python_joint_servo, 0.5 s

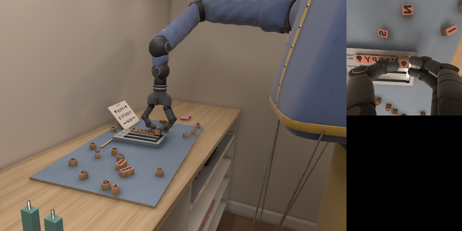R joints 100 41 -123 121 -63 -7 -10, 614 -218 63, 0 1 -100, -100 7 0, 19, tips 0 -22 159, 15 19 160, -15 19 160. Torso joints 802. Base. Camera 328 868 455, 19 -94 -28, -98 -21 5
arm.servo_j([1.750, 0.724, -2.146, 2.109, -1.104, -0.114, -0.177])
arm.gripper.move(0.019)
arm.move_thumb(0.000, -0.022, 0.159)
arm.move_index(0.015, 0.019, 0.160)
arm.move_middle(-0.015, 0.019, 0.160)
torso.move(0.802)
base.move(0.000, 0.000, 0.000)

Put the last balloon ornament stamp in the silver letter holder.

arm.servo_j([1.728, 0.721, -2.150, 2.094, -1.092, -0.131, -0.189])
arm.gripper.move(0.004)
arm.move_thumb(0.000, -0.019, 0.156)
arm.move_index(0.015, 0.016, 0.159)
arm.move_middle(-0.015, 0.016, 0.159)
